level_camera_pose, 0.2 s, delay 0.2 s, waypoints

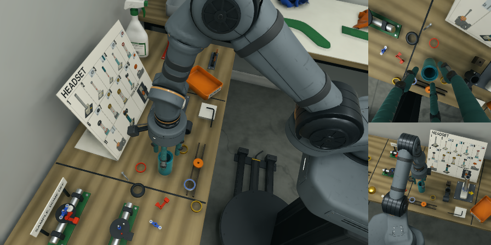R 1 695 372, 0 100 0, -80 0 60, 63. Base. Camera 792, 7 81 59, 100 -8 0
R500674343500600500420500560063 B500500500

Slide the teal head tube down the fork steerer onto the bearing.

R500677343500600500420500560063
